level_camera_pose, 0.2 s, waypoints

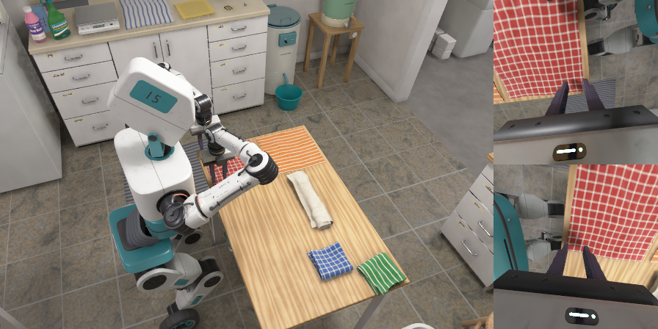R -109 1220 1009, 0 100 0, 94 0 34, 37. L -171 1219 1179, 0 100 0, -94 0 -35, 37. Base. Camera 2077, 0 75 66, 100 -1 0
R473805502500600500594500534037 L457805545500600500406500465037 B500500500

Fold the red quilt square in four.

R469807503500600500594500534037 L455807545500600500406500466037
